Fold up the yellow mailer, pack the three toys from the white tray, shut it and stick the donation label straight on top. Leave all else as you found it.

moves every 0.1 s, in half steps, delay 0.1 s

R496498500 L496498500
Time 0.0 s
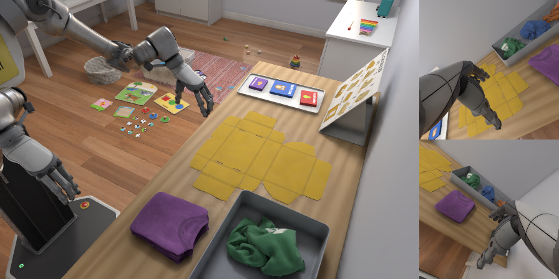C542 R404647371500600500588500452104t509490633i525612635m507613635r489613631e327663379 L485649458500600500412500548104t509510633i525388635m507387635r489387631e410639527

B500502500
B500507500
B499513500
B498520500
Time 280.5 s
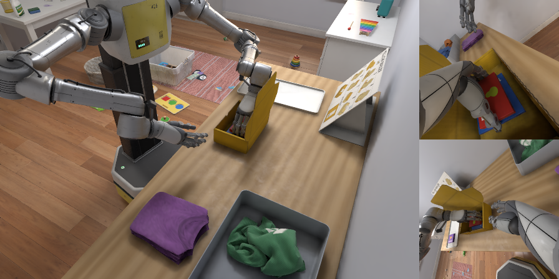C542 R479668462532526591576551459039t526588616i534639619m506648626r478640620e366600428 L536706502500600500550500587104t508514632i525386633m507386635r489385630e545660609

Lt497481504
Lt497481504
Lt497481504
Lt497481504r500505502
Lt499491502i500503501m500505501r500502501
Lt500499500i500500501m500500501r500500499
Lt500501500i500499500m500499500r500499499
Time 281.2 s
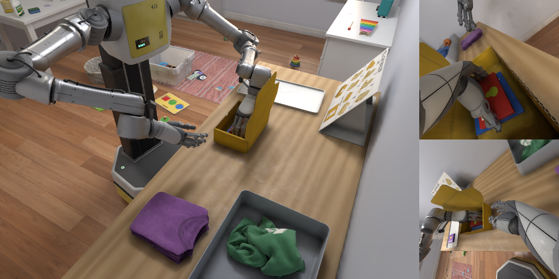C542 R479668462532526591576551459039t526588616i534639619m506648626r478640620e366600428 L536707502500600500550500587104t508514632i525385633m507386635r489385631e544660609

Li500499499m500499499r500499499
Lt500501500r500499499
Lt500501499i500499498m500499498r500498499
Lt500504496i500495497m500495497r500495497
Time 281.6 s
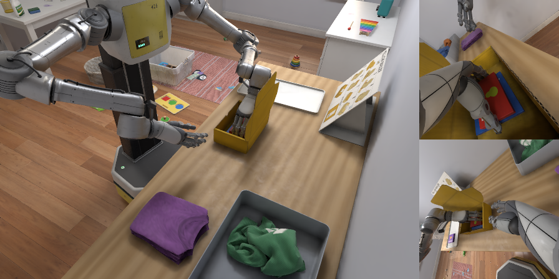C542 R479668462532526591576551459039t526588616i534639619m506648626r478640620e366600428 L536707502500600500550500587104t508516631i525384632m507384634r488384629e544660610

Lt499509494i500490494m500491494r500491495
Lt499507495i500490494m500491494r500492495
Lt500504498
Li500498499
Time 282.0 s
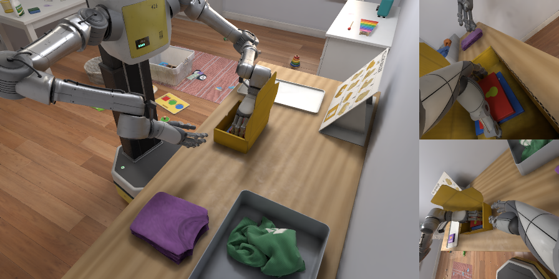C542 R479668462532526591576551459039t526588616i534639619m506648626r478640620e366600428 L536707502500600500550500587104t508521627i525375627m507376629r488376625e544660610

Lt500502500i499501501
Li499502502
hold
L498478502
L496440504
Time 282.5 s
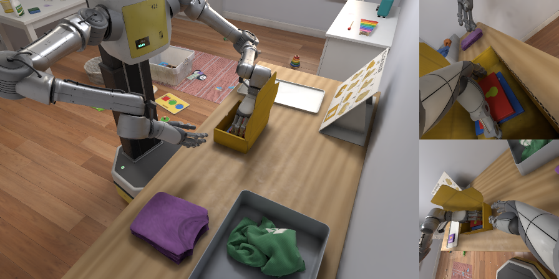C542 R479668462532526591576551459039t526588616i534639619m506648626r478640620e366600428 L536707502500600500550500587104t507523626i525375627m507374627r488374623e545660610

L497416512
L502414524
L516434550
L531458585
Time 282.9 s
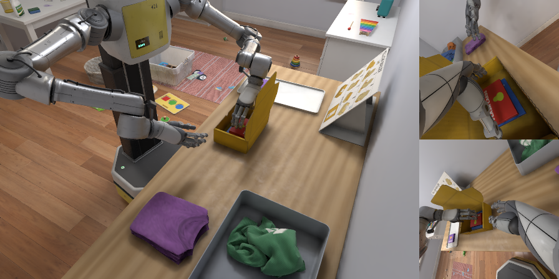C542 R479668462532526591576551459039t526588616i534639619m506648626r478640620e366600428 L536693504500600500550500587104t507523626i524375627m507374627r488374623e548654611

L542476610
L547484625502498502500
L549486627
L547488627
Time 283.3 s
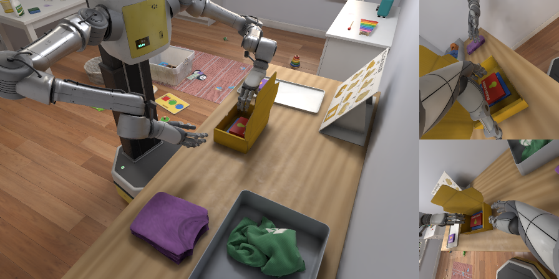C542 R479668462532526591576551459039t526588616i534639619m506648626r478640620e366600428 L545686528500600499549500587104t507523626i524375627m507374627r488374623e549645638

L543492626
L539494626502498500500e471454606
L537496628502496500500
L533498629
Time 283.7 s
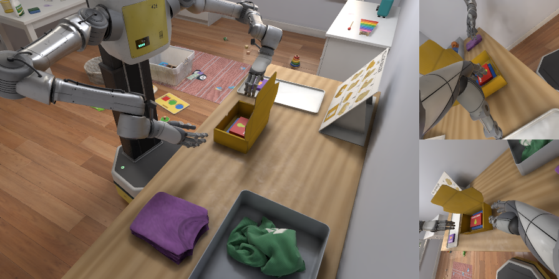C542 R479668462532526591576551459039t526588616i534639619m506648626r478640620e366601428 L553684550500600499548500588104t507523626i524375627m507374627r488374623e545637656

L531502629502498500500
L529502627502496500500
L529502627
L529502629502496500500
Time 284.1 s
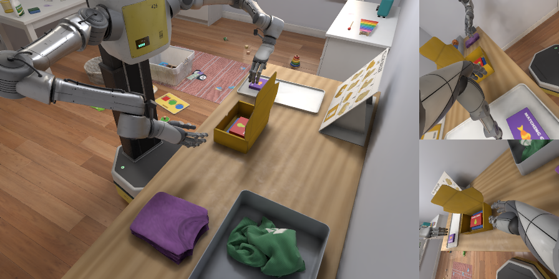C542 R479668462532526591576551459039t526588616i534639619m506648626r478640620e366601428 L560684580500600499546501589104t507523626i524375627m507374627r488374623e533619679

L523502600
L511500553
hold
hold
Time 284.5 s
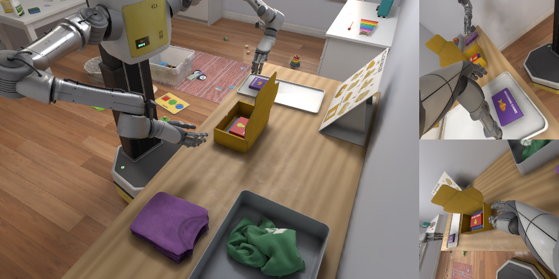C542 R479668462532526591576551459039t526588616i534639619m506648626r478640620e366601428 L563685596500600499545501589104t507523626i524375627m507374627r488374623e528611685

hold
hold
hold
L494498503
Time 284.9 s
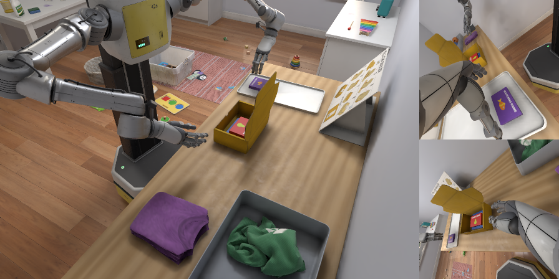C542 R479668462532526591576551459039t526588616i534639619m506648626r478640620e366601428 L564685596500600500545500589104t507523626i524375627m507374627r488374623e528611685

hold
hold
hold
L500536500t500497501i500503502m500503502r500502502
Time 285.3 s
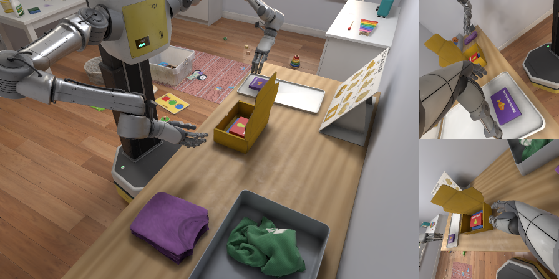C542 R479668462532526591576551459039t526588616i534639619m506648626r478640620e366601428 L563685596500600500545500590104t507523626i524375627m507374627r488374623e528611685

L500572500t501495501i500505503m500505503r500504503
L500586500i500505503m500505503r500504503
L500576500500500500500t500496502m500504503r500504502
L498560500500498500500t500496502m500501501
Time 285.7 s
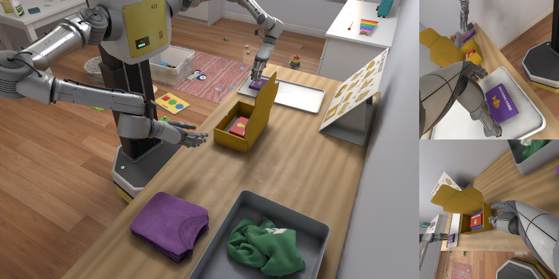C542 R480668462532526591576551459039t526588616i534639619m506648626r478640620e366601428 L564699596500600500545500589104t508518628i524380630m507379630r488378626e528624683

L498542500t500486504i500507503m500504501
L498532502t500499500i500499500m500501500
L498528500t499493502i500503501m500503501
L498518500t499507498i501497499m500499500
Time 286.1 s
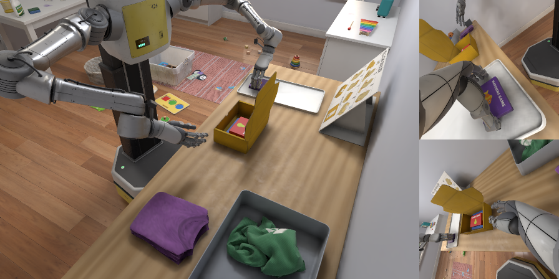C542 R479668462532526591576551459039t526588616i534639619m506648626r478640620e366601428 L563707596499600500544500590104t509510631i524384632m507382631r489380627e528629682

hold
hold
Li500499500
hold
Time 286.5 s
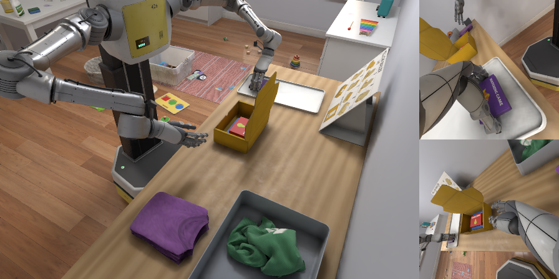C542 R479668462532526591576551459039t526588616i534639619m506648626r478640620e366601428 L563710596500600500544500590104t508516629i525381631m507381631r489380627e527631682

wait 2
L500498498
hold
L498498500
hold
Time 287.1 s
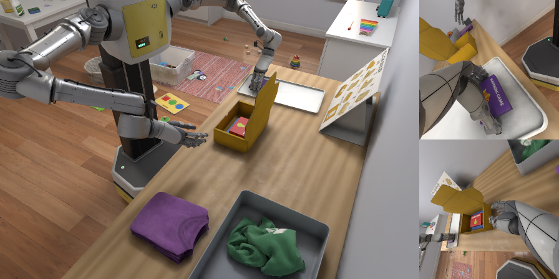C542 R479668462532526591576551459039t526588616i534639619m506648626r478640620e366601428 L564710596500600500544500590104t508517629i525381631m507381631r489380627e527631682

hold
Lt500498502i500505503m500502502r500502502
Lt500496503i500506504m500504503r500504503
Li500507504r500504503
Lt501495502i500508502m500506502r500506503
Lt501495502i500506501m500506501r500506502
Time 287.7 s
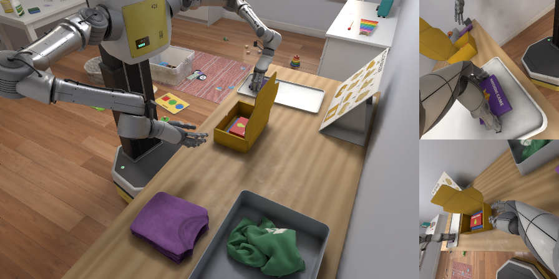C542 R479668462532526591576551459039t526588616i534639619m506648626r478640620e366601428 L564710596500600500544500590104t508514631i525386634m507384634r489383630e527631682

Lt501495502i500504500r500506501
Li500505500m500504500r500505500
Lt500497500i500506500m500505500r500505500
Lt500501499i500501500m500506500r500505500
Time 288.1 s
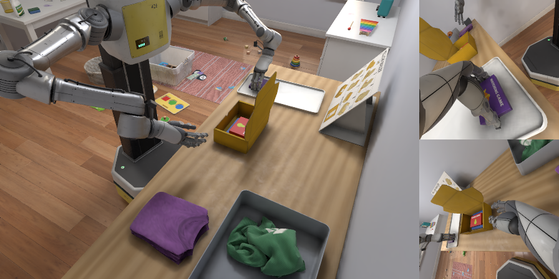C542 R479668462532526591576551459039t526588616i534639619m506648626r478640620e366601428 L564710596500600500544500590101t509509633i525394635m507391635r489391631e527631682

Lt500501500m500506501r500505500
Lm500506500r500505500
Lt501490502i500505501m500501500r500506500
Lt501481503i499509501m500501500
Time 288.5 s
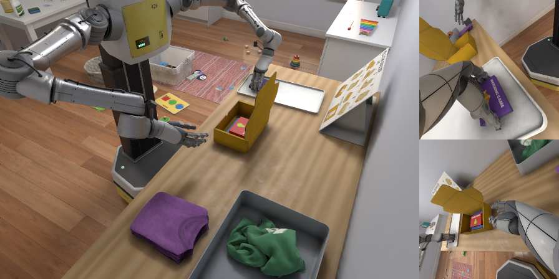C542 R479668462532526591576551459039t526588616i534639619m506648626r478640620e366601428 L564710596500600500544500590101t509512632i525394635m507396635r489396631e527631682

Lt501473503i499513501m500503500r500502500
L498484500t501474503i499513501m500506500r500504501
L498460500t500477502m500507500r500505501e506468505
L495438488t500478502
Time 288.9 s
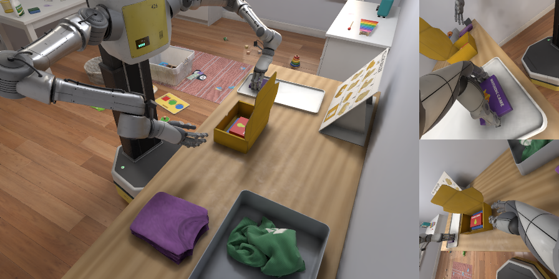C542 R479668462532526591576551459039t526588616i534639619m506648626r478640620e366601428 L564709596500600500544500590095t509506633i525396635m507395635r489395631e527630682

L489424465500502500500t500478502r500505501
L481422438t500478502
L476426414500504500500t500478502
L471438397t500478502r500504500
